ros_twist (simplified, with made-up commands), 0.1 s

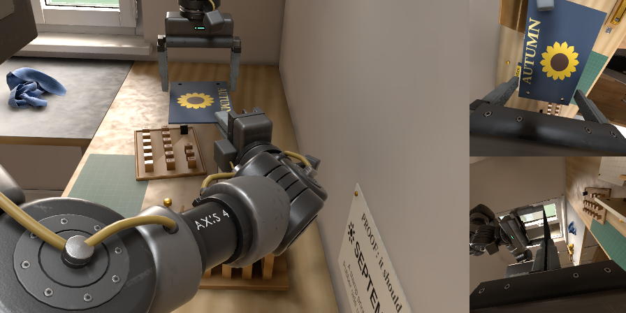R 471 12 287, -40 92 0, 0 0 -100, 2. L 424 133 297, -1 0 -100, -99 -11 1, 110. Base. Camera 484 -581 602, 1 84 -54, 100 1 4

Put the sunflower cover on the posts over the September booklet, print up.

right_twist: {linear: {x: 0.000, y: 0.000, z: 0.000}, angular: {x: 0.00, y: 0.00, z: 0.00}}
right_gripper: {position: 0.000}
left_twist: {linear: {x: 0.000, y: 0.000, z: 0.000}, angular: {x: 0.00, y: 0.00, z: 0.00}}
left_gripper: {position: 0.090}
cmd_vel: {linear: {x: 0.000, y: 0.000}, angular: {z: 0.00}}
